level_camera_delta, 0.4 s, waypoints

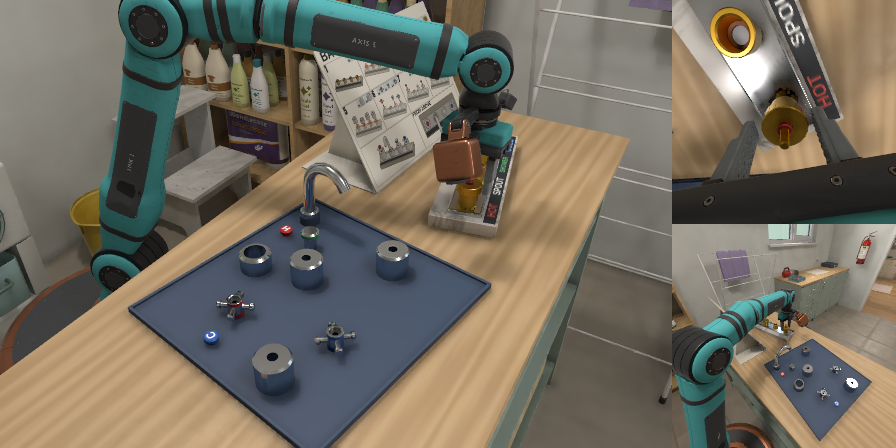R 236 570 937, 0 100 0, 83 0 -55, 57. Base. Camera 652, -1 58 82, 100 1 0

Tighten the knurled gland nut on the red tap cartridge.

R499500499500377499500 B500500500
